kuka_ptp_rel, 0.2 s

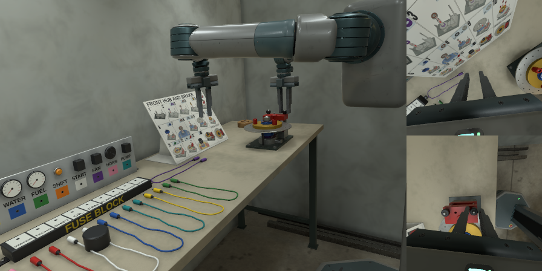R joints 95 47 -101 123 -92 82 167, 503 -218 140, 0 0 -100, -100 2 0, 30. L joints 96 29 -97 86 -85 86 -143, 677 158 184, 0 0 -100, -33 -94 0, 30. Torso joints 713. Base. Camera -201 1033 394, 70 -67 -24, -71 -70 -9

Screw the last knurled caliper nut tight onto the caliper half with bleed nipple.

R: PTP_REL {A1 -0.06, A2 -0.03, A3 0.00, A4 -0.11, A5 -0.02, A6 -0.03, A7 -1.02}
R: GRIP(37.3)
